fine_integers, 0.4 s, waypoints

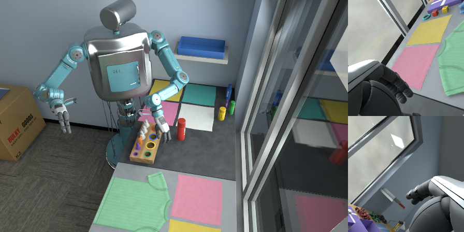R 558 -350 383, 74 7 -67, 66 6 74, 96, tips 15 -12 123, 21 106 124, 4 106 125. L 585 87 183, 5 -10 -99, -92 -39 -1, 29, tips 15 -25 124, 21 -69 126, 4 -69 125. Base. Camera 1444 -196 1193, -68 28 -68, 36 93 2
55767,-34984,38337,16542,18117,8069,9600,1507,-1206,12306,2121,10566,12424,405,10634,12532,58460,8686,18301,25731,-17003,1465,2880,1484,-2498,12399,2089,-6895,12574,426,-6861,12519,0,0,0

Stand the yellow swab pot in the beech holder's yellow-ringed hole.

55778,-34984,38336,16545,18118,8069,9600,1500,-1198,12308,2123,10560,12426,403,10630,12534,62490,12583,24718,25484,-16390,3880,2940,1491,-2420,12446,2084,-6884,12526,386,-6910,12515,-8,2,0
